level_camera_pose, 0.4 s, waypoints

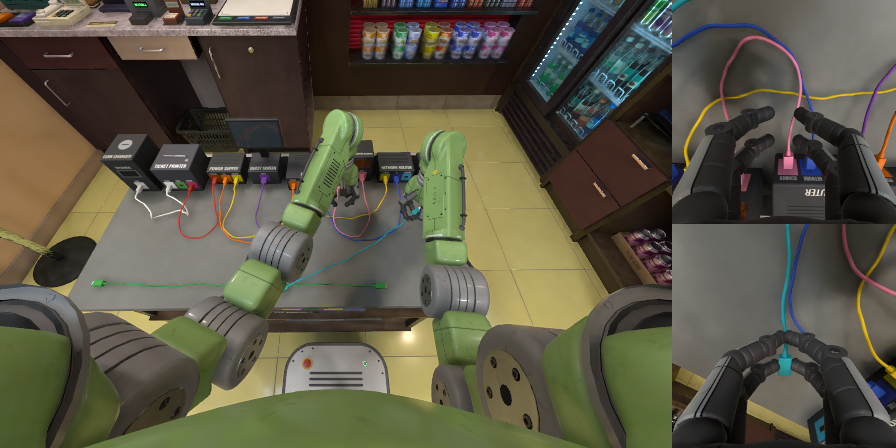R 236 621 422, -1 100 -1, -62 0 78, 0, tips 19 -4 147, 18 6 147, -18 13 146, -18 -12 145. L 15 611 473, 0 100 -2, -100 0 -1, 21, tips 18 18 147, 18 -18 147, -18 -19 146, -18 19 147. Base. Head 0 58. Camera 679, 0 85 53, 100 0 0
R559655356499600499438500578000t500500500i500500500m500500500r500500500 L504653368500600498400500499021t500500500i500500500m500500500r500500500 B500500500 E500500

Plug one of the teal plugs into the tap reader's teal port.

R572655368500600500410500544001t500532477i500456465m500458471r500541471 L504653368500600498400500499020i500499500r500501500 E499500
